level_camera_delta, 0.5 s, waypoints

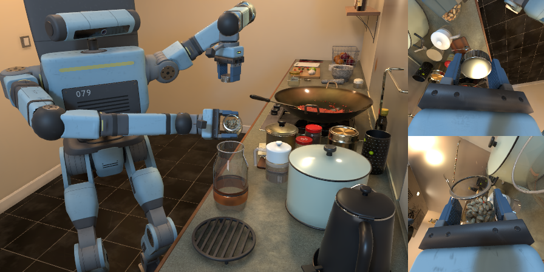R 88 393 996, 99 0 -15, -8 85 -53, 63. L 79 261 1127, 0 100 0, -63 0 77, 52. Camera 640, -1 40 92, 100 3 0

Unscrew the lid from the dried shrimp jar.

R498496490539500494490 L499501499500500500490
